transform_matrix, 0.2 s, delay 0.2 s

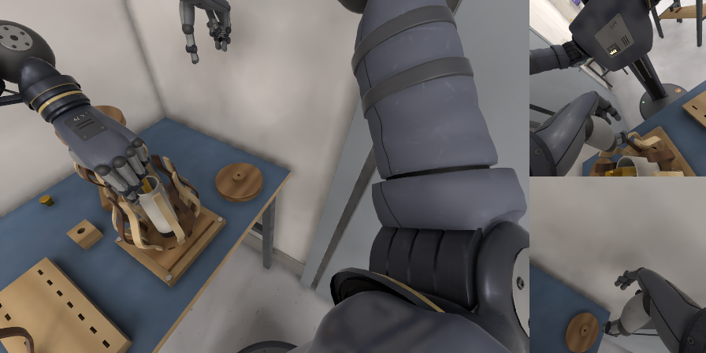R 626 -293 382, 0 0 -100, 34 -94 0, 72, tips 15 3 125, 24 90 126, 7 90 125, -10 40 66, -21 39 59. L 441 -17 270, -6 -2 -100, 95 30 -7, 11, tips 15 -28 124, 15 -66 126, 7 -44 73, -10 -41 64, -22 -40 57. Base. Camera 113 -50 568, 53 -42 -74, -62 -79 0
right matrix: 0.940 0.341 -0.001 0.626 0.341 -0.940 -0.002 -0.293 -0.002 0.002 -1.000 0.382; gripper: 0.072; thumb: 0.015 0.003 0.125; index: 0.024 0.090 0.126; middle: 0.007 0.090 0.125; ring: -0.010 0.040 0.066; little: -0.021 0.039 0.059
left matrix: -0.301 0.952 -0.065 0.441 0.954 0.300 -0.024 -0.017 -0.003 -0.069 -0.998 0.270; gripper: 0.011; thumb: 0.015 -0.028 0.124; index: 0.015 -0.066 0.126; middle: 0.007 -0.044 0.073; ring: -0.010 -0.041 0.064; little: -0.022 -0.040 0.057
base: 0.000 0.000 0.000

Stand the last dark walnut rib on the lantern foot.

right matrix: 0.940 0.341 0.000 0.625 0.341 -0.940 -0.004 -0.292 -0.002 0.003 -1.000 0.383; thumb: 0.015 0.004 0.125; little: -0.021 0.038 0.059
left matrix: -0.740 0.672 -0.032 0.428 0.672 0.738 -0.063 0.065 -0.019 -0.068 -0.998 0.276; thumb: 0.016 -0.028 0.124; index: 0.016 -0.066 0.125; middle: 0.007 -0.044 0.074; ring: -0.010 -0.040 0.066; little: -0.022 -0.040 0.059
